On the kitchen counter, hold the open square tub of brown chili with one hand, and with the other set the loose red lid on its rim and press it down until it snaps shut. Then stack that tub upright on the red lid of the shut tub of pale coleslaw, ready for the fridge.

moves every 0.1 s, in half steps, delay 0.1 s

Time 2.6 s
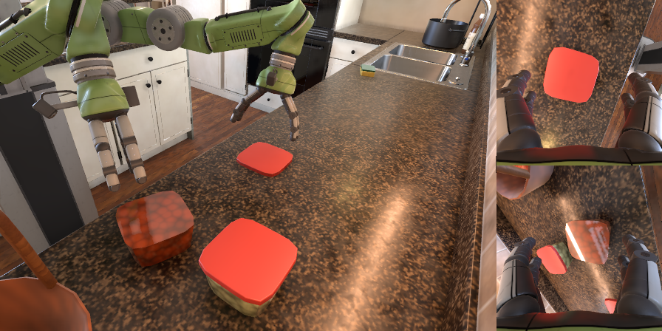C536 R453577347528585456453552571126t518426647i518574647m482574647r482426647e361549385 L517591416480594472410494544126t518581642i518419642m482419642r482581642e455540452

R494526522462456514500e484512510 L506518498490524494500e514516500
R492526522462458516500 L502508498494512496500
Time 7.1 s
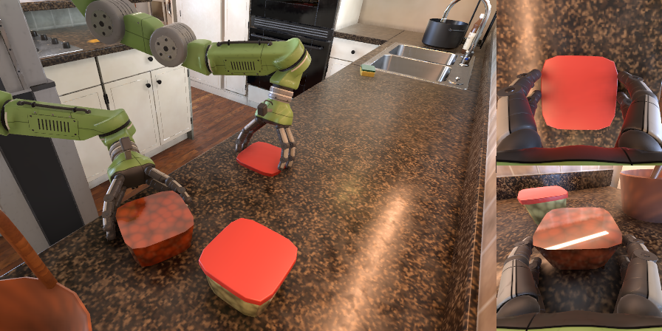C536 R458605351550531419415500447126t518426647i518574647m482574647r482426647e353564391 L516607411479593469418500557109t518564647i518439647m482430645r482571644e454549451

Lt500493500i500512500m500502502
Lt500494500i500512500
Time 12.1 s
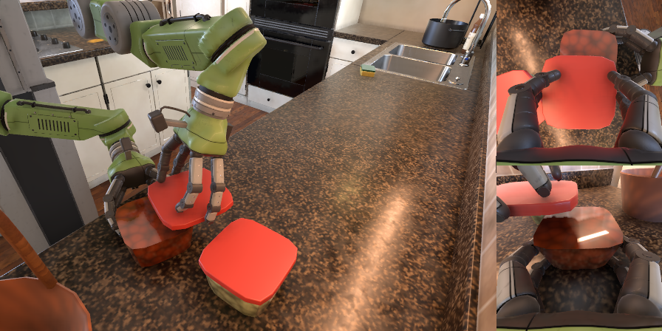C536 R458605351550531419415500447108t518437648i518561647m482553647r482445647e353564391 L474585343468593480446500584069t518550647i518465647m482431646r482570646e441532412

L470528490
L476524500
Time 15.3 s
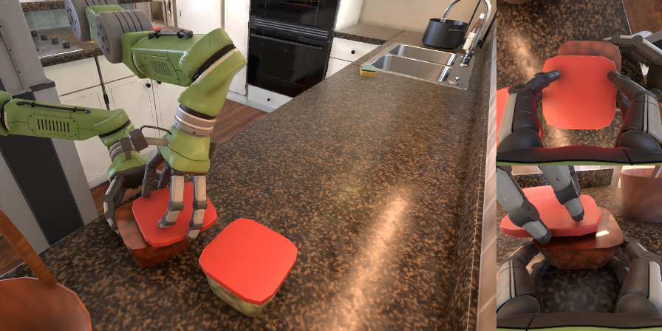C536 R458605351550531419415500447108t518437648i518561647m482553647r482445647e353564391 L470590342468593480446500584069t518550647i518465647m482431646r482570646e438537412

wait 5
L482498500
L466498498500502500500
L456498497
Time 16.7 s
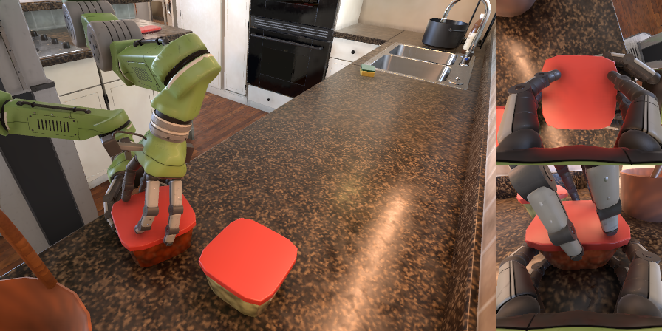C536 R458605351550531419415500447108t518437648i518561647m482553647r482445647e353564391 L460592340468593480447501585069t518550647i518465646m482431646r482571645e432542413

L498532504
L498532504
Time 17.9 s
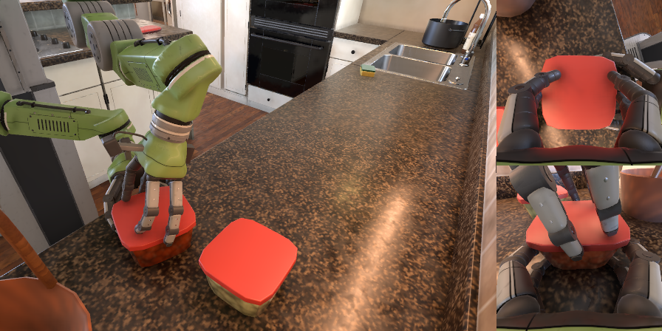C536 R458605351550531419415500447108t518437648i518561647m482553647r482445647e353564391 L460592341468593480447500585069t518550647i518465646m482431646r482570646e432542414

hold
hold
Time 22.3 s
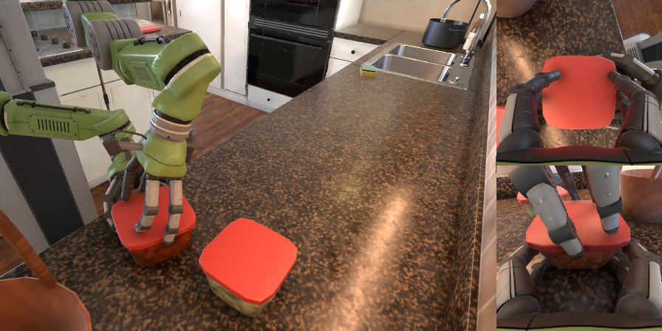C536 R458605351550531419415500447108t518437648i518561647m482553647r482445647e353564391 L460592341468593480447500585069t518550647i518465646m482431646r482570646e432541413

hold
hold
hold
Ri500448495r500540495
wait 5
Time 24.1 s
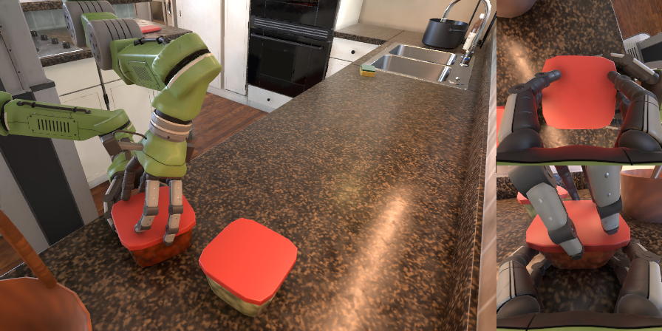C536 R458605351550531419415500447108t518437648i518561647m482553647r482445647e353564391 L460592341468593480447500585069t518550647i518465646m482431646r482570646e432541413

hold
hold
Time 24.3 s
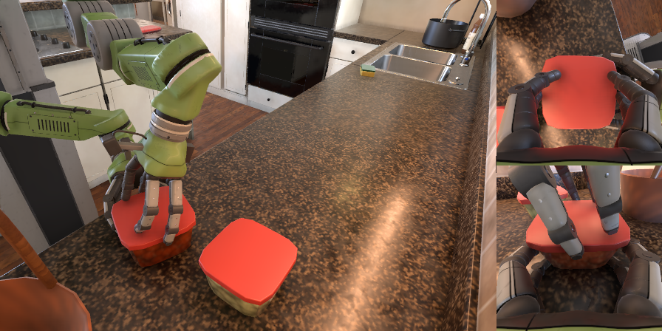C536 R458605351550531419415500447108t518437648i518561647m482553647r482445647e353564391 L460592341468593480447500585069t518550647i518465646m482431646r482570646e432541413

hold
hold
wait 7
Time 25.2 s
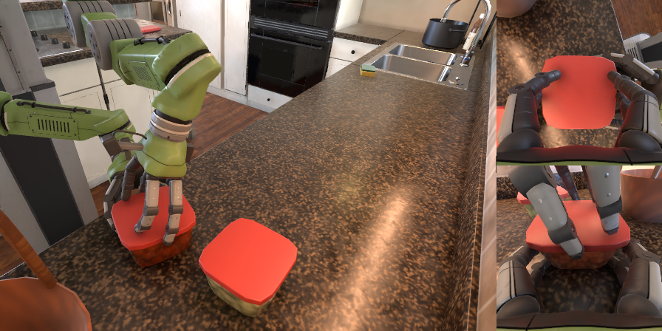C536 R458605351550531419415500447108t518437648i518561647m482553647r482445647e353564391 L460592341468593480447500585069t518550647i518465646m482431646r482570646e432541413

hold
hold
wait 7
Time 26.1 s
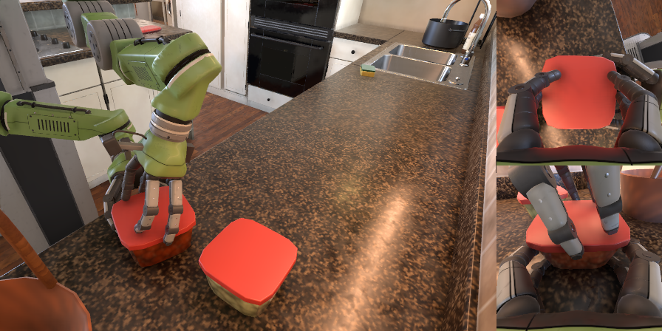C536 R458605351550531419415500447108t518437648i518561647m482553647r482445647e353564391 L460592341468593480447500585069t518550647i518465646m482431646r482570646e432541413

hold
hold
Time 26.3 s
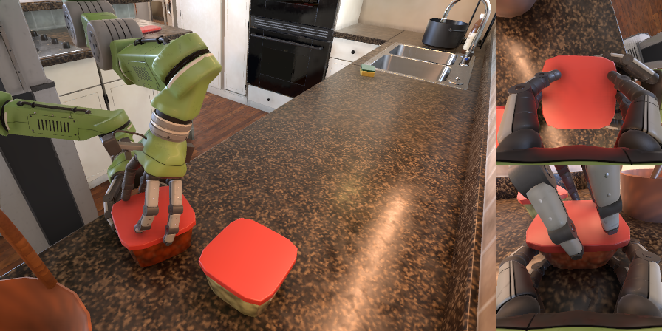C536 R458605351550531419415500447108t518437648i518561647m482553647r482445647e353564391 L460592341468593480447500585069t518550647i518465646m482431646r482570646e432541413

Rt500532501i500447495m500462495r500539496
hold
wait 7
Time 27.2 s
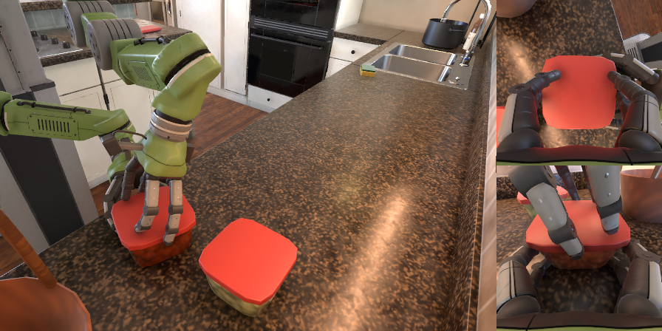C536 R458605351550531419415500447108t518437648i518561647m482553647r482445647e353564391 L460592341468593480447500585069t518550647i518465646m482431646r482570646e432541413

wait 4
Lt500501500i500499500m500511502r500488503
Lt500509501i500487502m500505502r500494503
Lt500521500i500469501m500496500r500502501
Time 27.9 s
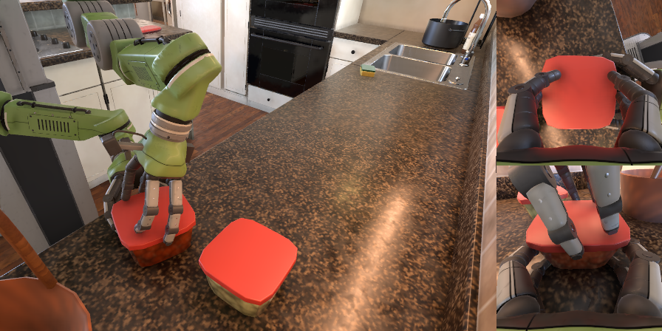C536 R458605351550531419415500447108t518437648i518561647m482553647r482445647e353564391 L460592341468593480447500585074t518552648i518462647m482431646r482571646e432541413

Lt500522498i500463498m500492498r500506499
L498498502t500518497i500469496m500492498r500507498
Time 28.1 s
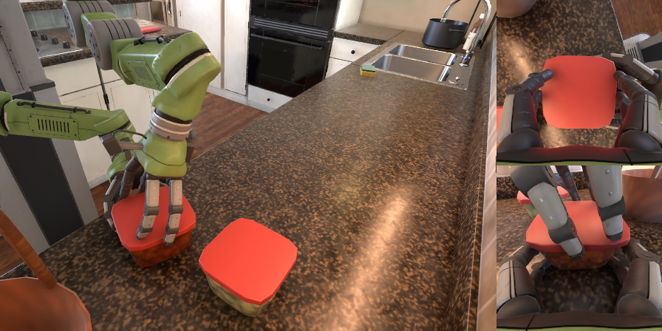C536 R458605351550531419415500447108t518437648i518561647m482553647r482445647e353564391 L460591341468593480447500585113t519568647i518439648m482428646r482573646e432541413

Lt500508497i500484496
Lt500504498r500502499
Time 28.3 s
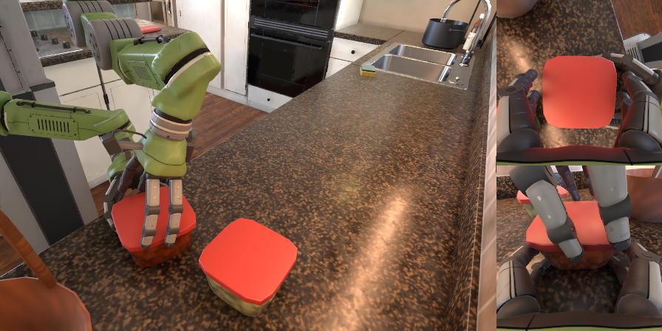C536 R458605351550531419415500447108t518437648i518561647m482553647r482445647e353564391 L460592341468593480447500585126t519576645i518424645m482423645r482577645e432541413

hold
Lt500501500
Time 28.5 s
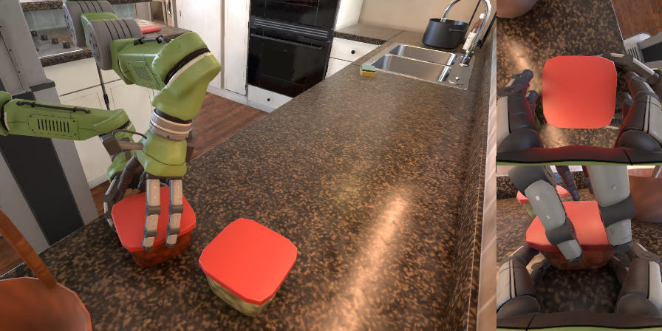C536 R458605351550531419415500447108t518437648i518561647m482553647r482445647e353564391 L460592341468593480447500585126t519577644i518423645m482422644r482577645e432541413

hold
hold
hold
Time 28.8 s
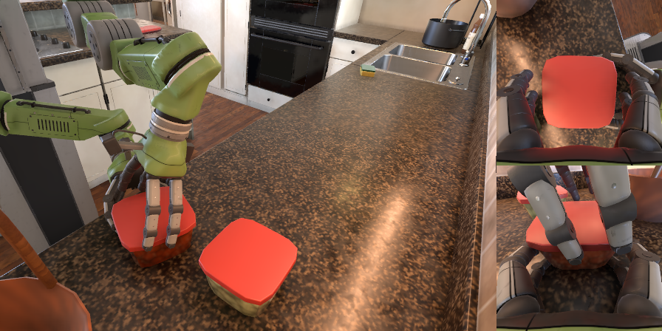C536 R458605351550531419415500447108t518437648i518561647m482553647r482445647e353564391 L460592341468593480447500585126t519577645i518423644m482422644r482577645e432542413

L498494502
Re502498500 L498478502e504496496
L500458504
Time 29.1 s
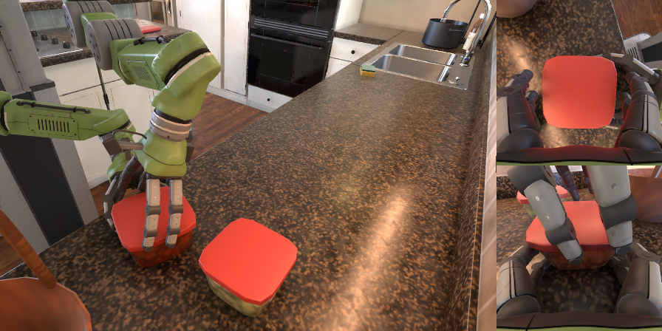C536 R458605351550531419415500447108t518437648i518561647m482553647r482445647e353564391 L460591341468593480447500585126t519577645i518423644m482422644r482577644e432541413

L506440508498500498500
R498494502 L520430516494500498500
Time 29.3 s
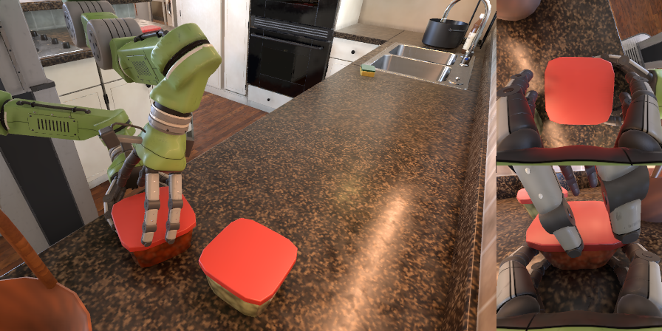C536 R458605351550531419415500447108t518437648i518561647m482553647r482445647e353563391 L461586341468593480447500585126t519577645i518423644m482422644r482577644e433539414

R498478502 L544426531490498494500
R498460502 L561426545484496492500
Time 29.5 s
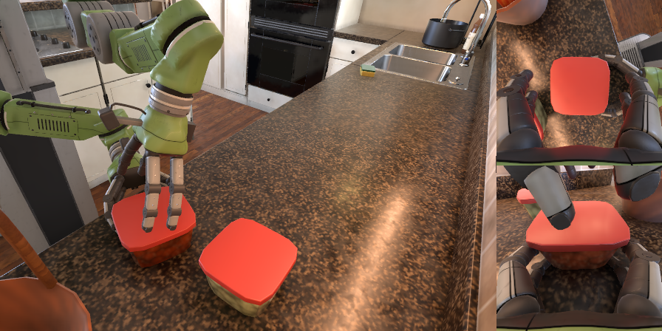C536 R457605351550532419415499447108t518437648i518561647m482553647r482445647e352563391 L464579342469592477447504585126t519577645i518423644m482422644r482577644e434536416

R500444504 L565426557480496492500
R498440504 L557426569480496490500e517498550
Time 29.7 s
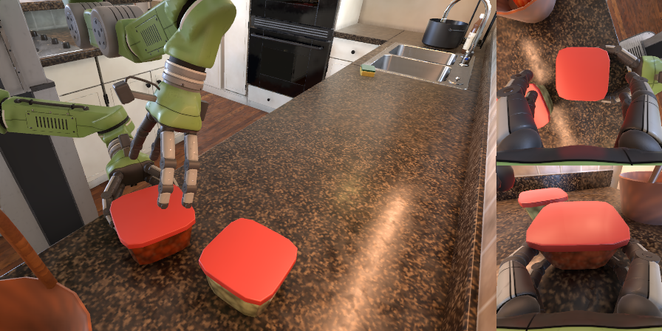C536 R457601351550532419415500447108t518437648i518561647m482553647r482445647e351562391 L471571347473592471446511583126t519577645i518423644m482422644r482577644e436535421

R500438504 L545428579478496488500e511510558
R498440500t500533501i500446495e498488498 L533432584480496488500
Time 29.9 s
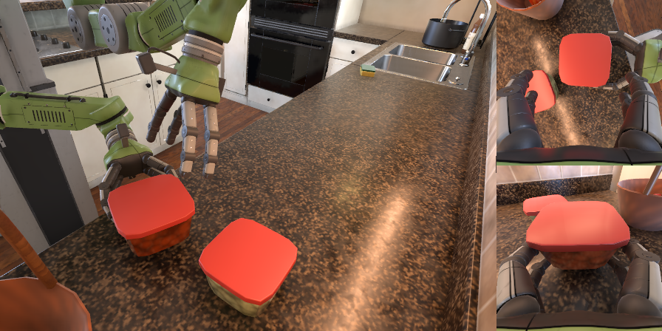C536 R458595351550532419415500447108t518437648i518561647m482553647r482445647e351559391 L477563354478590463445519581126t519577645i518423644m482422644r482577644e437536427

R500442498 L521438584482496490500
R512448492500496500500e502500496 L511446574484496492500
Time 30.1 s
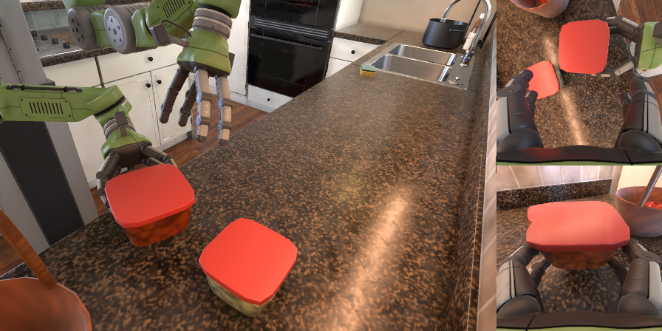C536 R458589351550532419415500447108t518437648i518561647m482553647r482445647e350558391 L480556363483588456445528578126t519577645i518423644m482422644r482577644e436537434

R540464474502486500500e516504492 L505462556488498494500e490490542
R565482457502478500500 L504478534494498498500
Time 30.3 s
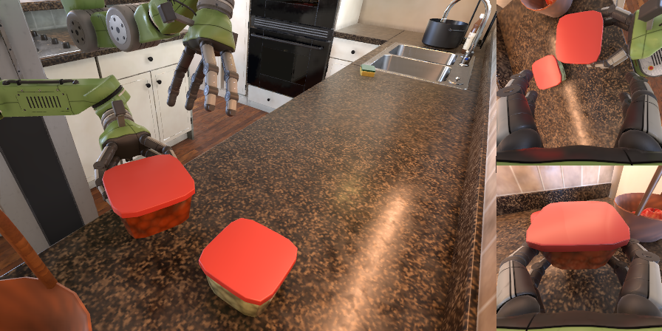C536 R460584350552532421416500445108t518437648i518561647m482553647r482445647e352559390 L482551370486586450445535576126t519577645i518423644m482422644r482577644e435537438

R577492449500474500500 L502488514498500500500
R581496447500474500500
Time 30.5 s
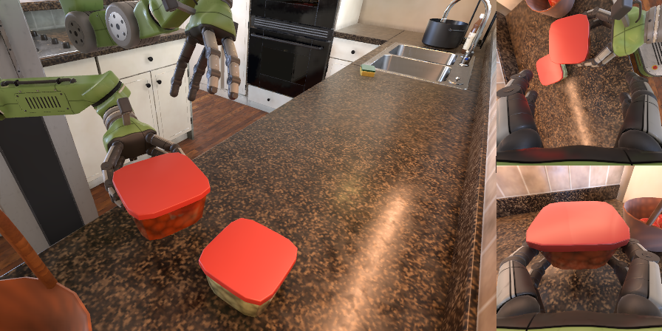C536 R468583345558533426421500439108t518437648i518561647m482553647r482445647e356558388 L482549373487585449444537575126t519577645i518423644m482422644r482577644e434536440

R581496449500472498500
R579496449500472496500
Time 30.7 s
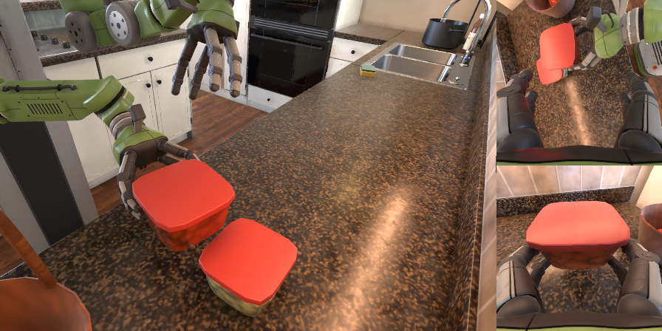C536 R477583339564534431427499432108t518437648i518561647m482553647r482445647e361558386 L483549373487585449445536575126t519577645i518423644m482422644r482577644e434535440

R575496453498472496500 L494498502
R569494457496476496500
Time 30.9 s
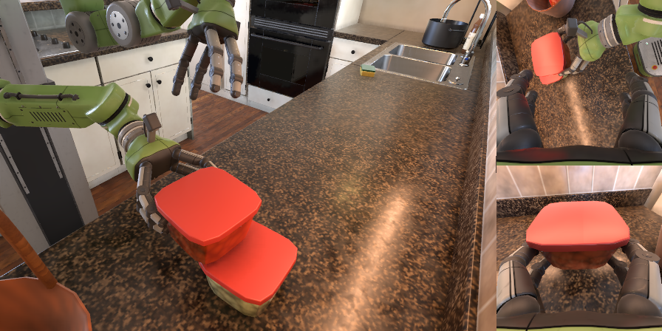C536 R486584334571534438434500425108t518437648i518561647m482553647r482445647e366556383 L483549373487585449445536575126t519577645i518423644m482422644r482577644e434535440

R552494467498480496500
R532494476498486496500
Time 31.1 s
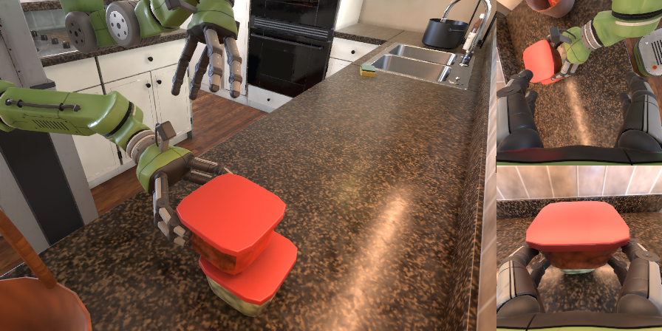C536 R493583330576532443440499420108t518437648i518561647m482553647r482445647e371555380 L482549373487585449445536575126t519577645i518423644m482422644r482577644e434536440

R514494490
R500496498
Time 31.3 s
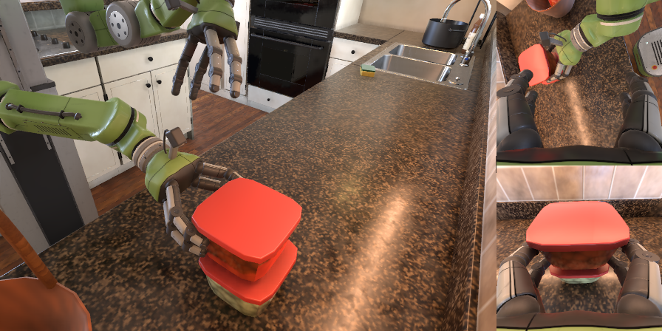C536 R496583328578532446443499418108t518437648i518561647m482553647r482445647e372554379 L483549373487585449445536575126t519577645i518423644m482422644r482577644e434536440

hold
hold
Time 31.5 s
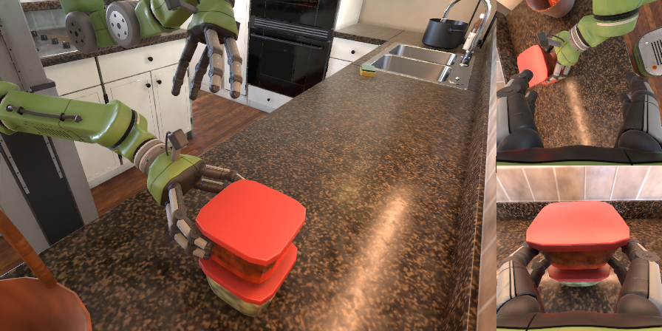C536 R497583328578532446444499417108t518437648i518561647m482553647r482445647e372554379 L483549373487585449445536575126t519577645i518423644m482422644r482577644e434535440

hold
hold
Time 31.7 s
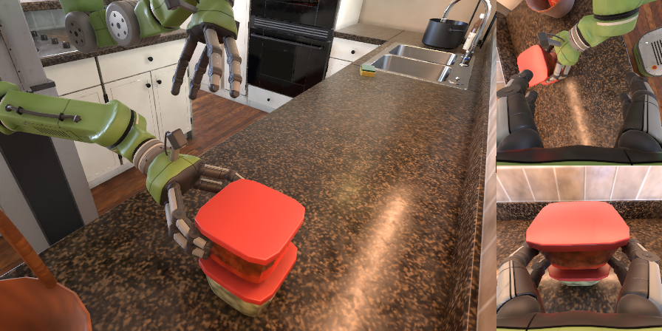C536 R496583328578531446444499417108t518437648i518561647m482553647r482445647e372554379 L482549373487585449445536575126t519577645i518423644m482422644r482577644e434535440

R498496502
L496498500
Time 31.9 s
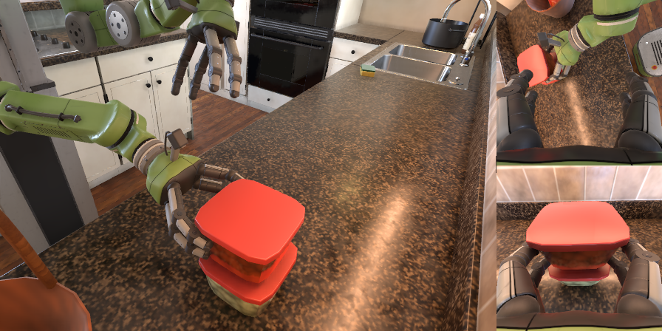C536 R497583328578532446444500417108t518437648i518561647m482553647r482445647e372554379 L483549373486585449445536575126t519577645i518423644m482422644r482577644e434535440

R498494504
hold
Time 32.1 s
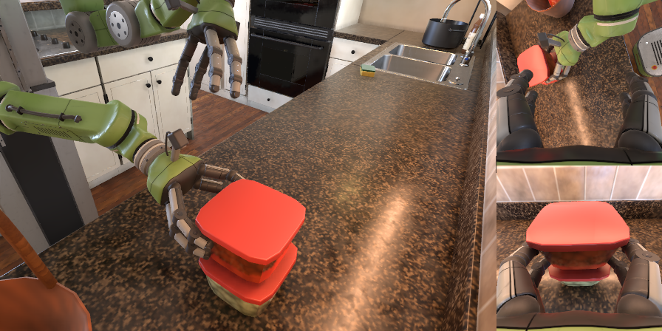C536 R497583328578532446444500417108t518437648i518561647m482553647r482445647e372554379 L483549373486585449445536575126t519577645i518423644m482422644r482577644e434535440

hold
R498506498
